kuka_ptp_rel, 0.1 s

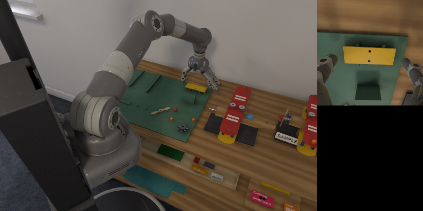R joints -37 69 -29 58 12 70 49, 719 281 819, 0 -2 -100, 51 -86 2, 132, tips 0 -79 176, 30 122 159, 0 77 179, -30 125 157. Torso joints 773. Base. Camera -50 -518 1636, 40 63 -67, 84 -55 -2

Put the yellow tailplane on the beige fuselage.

PTP_REL {A1 0.22, A2 0.46, A3 0.29, A4 0.00, A5 0.45, A6 -0.76, A7 0.05}
GRIP(133.1)
